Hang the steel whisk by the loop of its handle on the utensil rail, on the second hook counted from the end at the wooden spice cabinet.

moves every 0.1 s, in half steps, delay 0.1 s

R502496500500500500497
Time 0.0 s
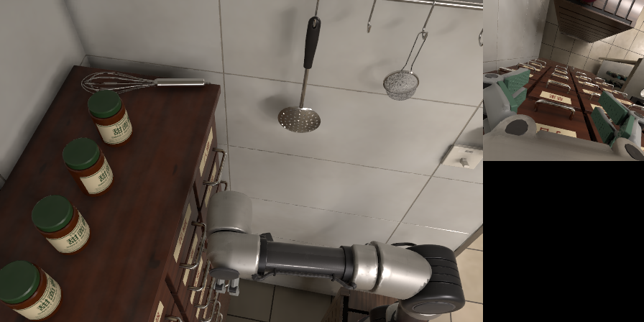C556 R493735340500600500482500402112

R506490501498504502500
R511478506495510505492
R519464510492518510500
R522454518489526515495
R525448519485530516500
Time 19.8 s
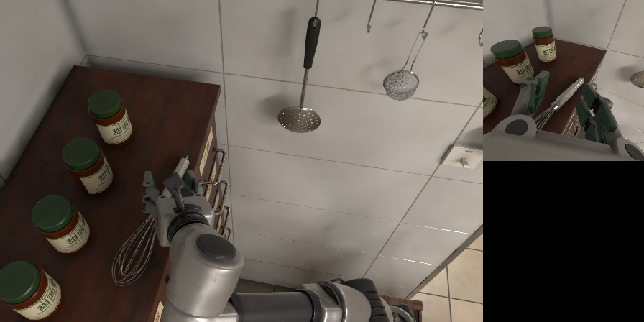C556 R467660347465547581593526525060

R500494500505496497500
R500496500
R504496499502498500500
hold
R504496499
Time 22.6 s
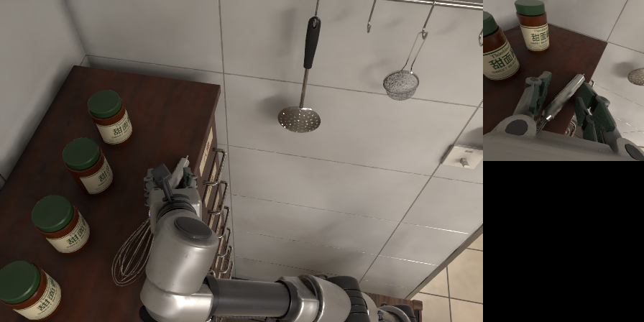C556 R465670355476557578597517517053

hold
R502498500
R502498500500500500460
R502498498500500500490
R502496500500500502490
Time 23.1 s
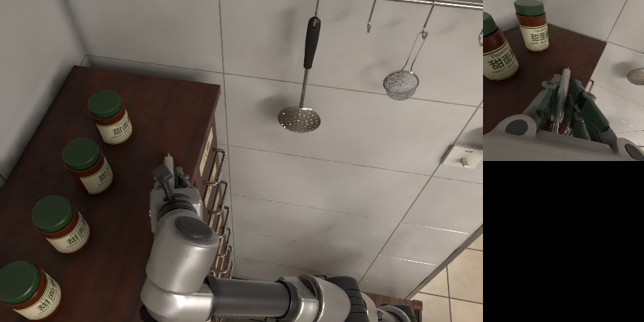C556 R465670355476557578597517517019

R504496499500500502490
R504496499500500500490
hold
hold
hold
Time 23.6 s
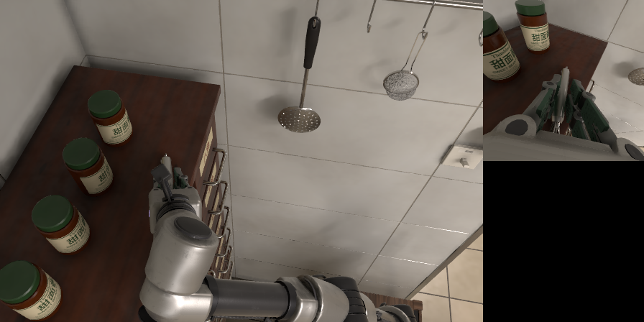C556 R465670355476557578597518517019

hold
R504498499
hold
hold
hold
R506484501503498503500
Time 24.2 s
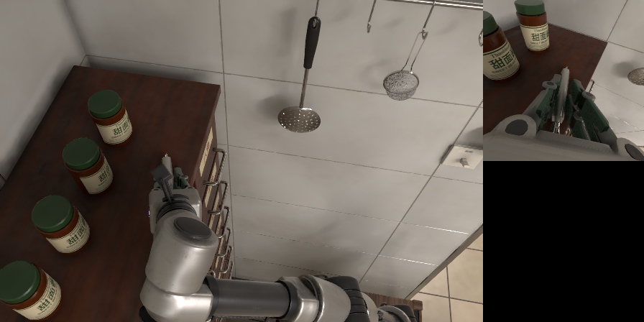C556 R465670355476557579597518517019

R513470501506496507500
R530456508503494512500
R546446514500494516500
R567442526495498522500
R583446533491500524500
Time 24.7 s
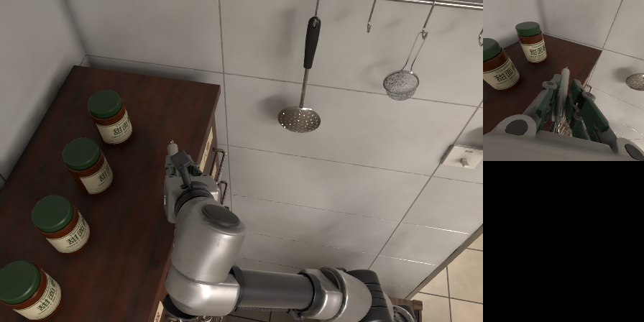C556 R474659358467553578594529520019

R592450537491500526500
R594452537492502528500
R594454535492502530500
R594452535495500532500
R595450532497498533500
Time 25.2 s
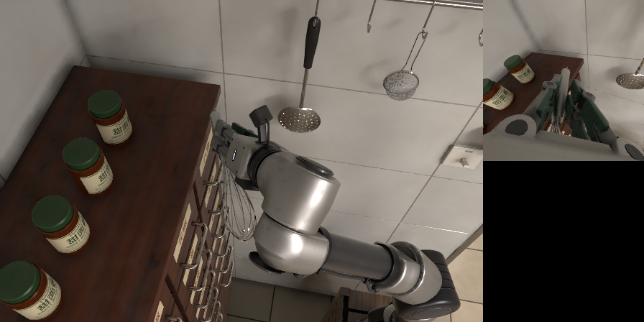C556 R498647369454548575582554516019

R594450528497498533500
R595450524499498531500
R595450524499498531500
R597452524497498531500
R599454521497500531500
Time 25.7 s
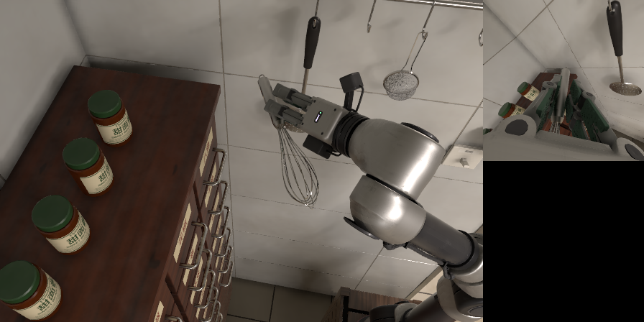C556 R522635377440534572562577516019

R601456521497502533500
R601460521497504533500
R600464519498506535500
R596466516498510535500
R591468515499512535500
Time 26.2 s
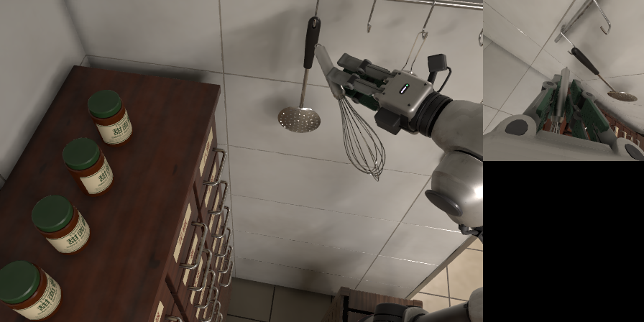C556 R550624383434514574532594511019

R583474516503514532500
R569480516504514526500
R549486516502512520500
R530492514503508512500
R519496510501504506500
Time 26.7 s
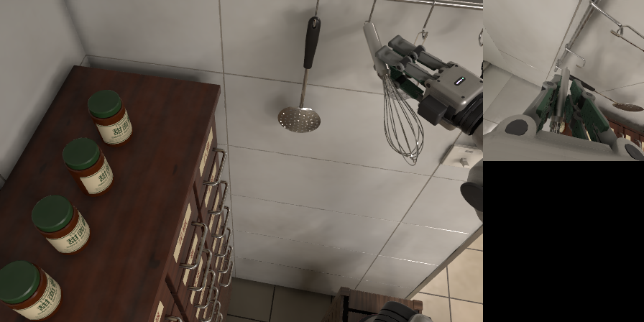C556 R563621387439500579515598511019

R513498505501502504500
R507498503
hold
R504498499
hold
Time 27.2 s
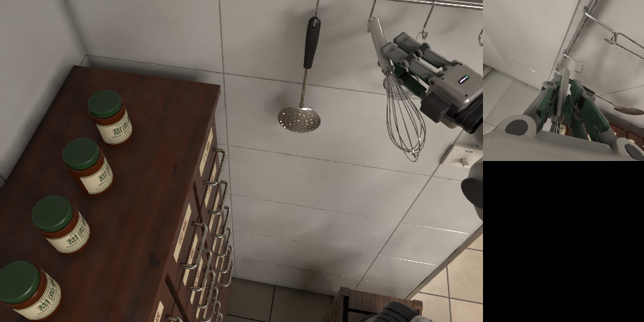C556 R564621388440499580514598512019

hold
hold
R503502505
R505510511
R506514509
R507516505
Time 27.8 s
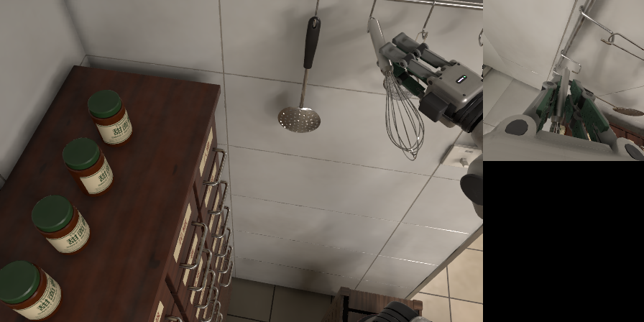C556 R564623390440499580514598512019

R504514501
R504512499
R503512497
R503512497
R503512497505500497500
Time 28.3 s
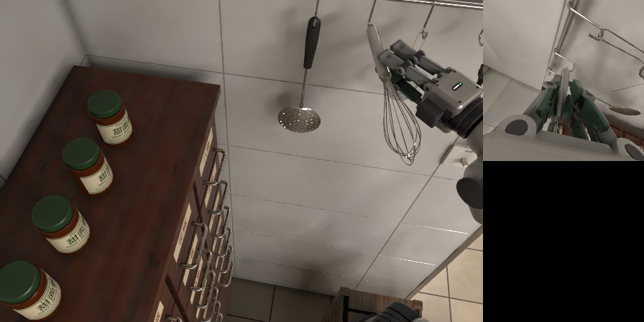C556 R565628391440499580514598512019

R504510499511502495500
R504512499519502494500
R502518502527502492500
R502522502532502489500
R501524504534504488500
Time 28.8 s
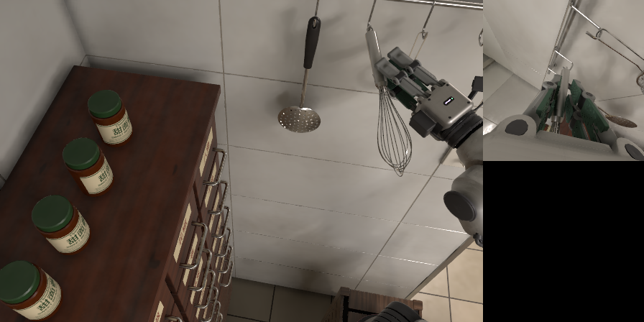C556 R565633391441487579521593531019

R503524505537506490500
R502524508537508490500
R500522508534510488500
R500522510535510490500
R501522512535510492500
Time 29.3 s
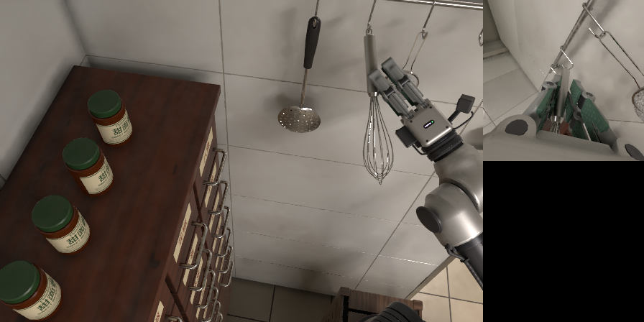C556 R564639393444466576533575557019

R499520515535512492500
R499518515535514492500
R500518516536518494500
R498516519534518495500
R498514519532518497500
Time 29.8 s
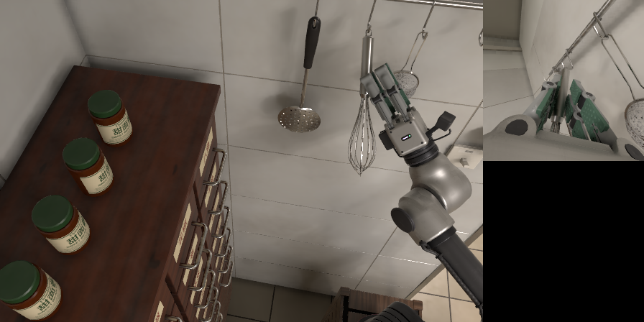C556 R563645398452445568546550573019

R496512519533518499500
R496512521533520499500
R496510521533520501500
R494508520533520503500
R496508517526518505500
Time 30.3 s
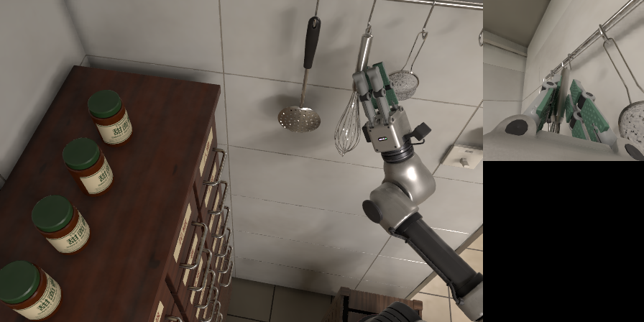C556 R561649404463426557560528575019

R497504513519512504500
R499500506511506502500
hold
hold
hold
hold
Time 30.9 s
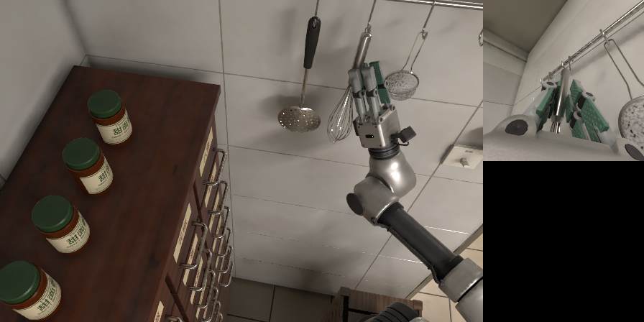C556 R560650406467421552564522574019

hold
R503496495
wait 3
R502496498500500500529
hold
R503496497
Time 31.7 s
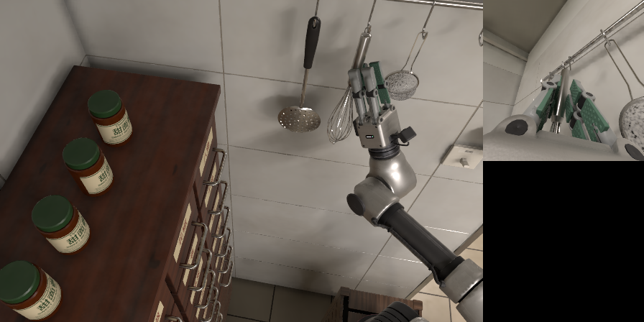C556 R560650406467421552564522574027

hold
hold
hold
R505500495
R512504489
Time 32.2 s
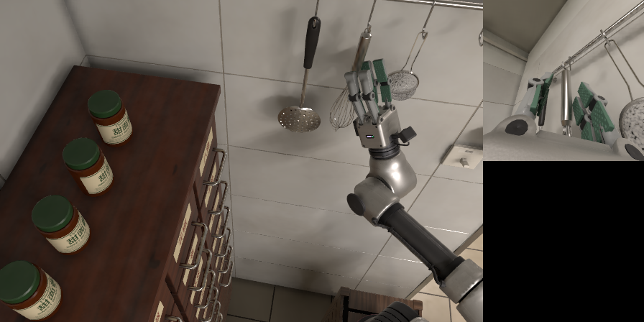C556 R560650405467421552564522574048

R520510477
R525518466
R525518454504498501500
R522510440510496500500
R515498427514494499500
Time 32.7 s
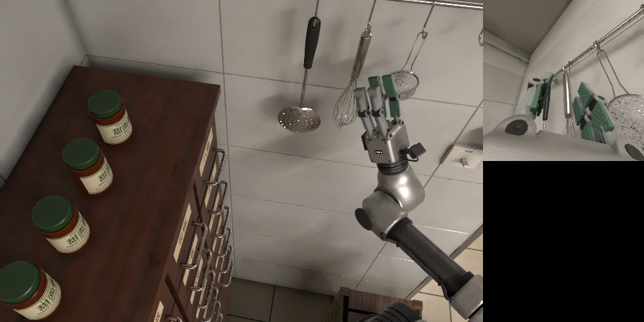C556 R566654394466419548563519576048

R506488417520492498500
R503482421520490500500
R500484436518490500500
R501488457512494499500
R502494479
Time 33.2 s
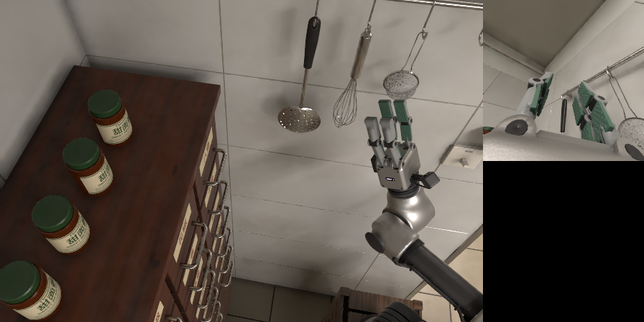C556 R566651378463413534558508581048

hold
R502496500502498500500
hold
R502498498
hold
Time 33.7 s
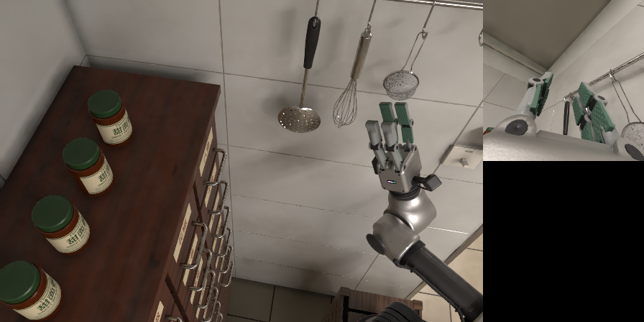C556 R566651377463413533557507582048

hold
hold
hold
hold
hold
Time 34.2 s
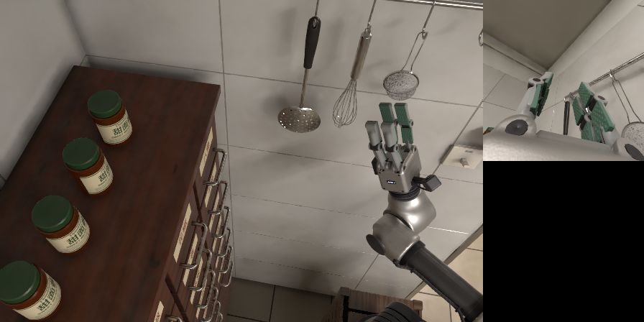C556 R566651377463413533557507582048

hold
hold
hold
hold
hold
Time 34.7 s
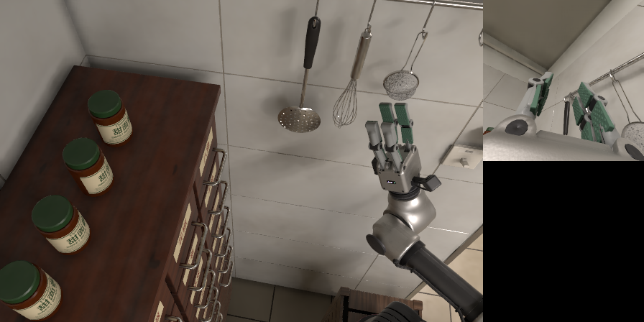C556 R566651377463413533557507582048

done
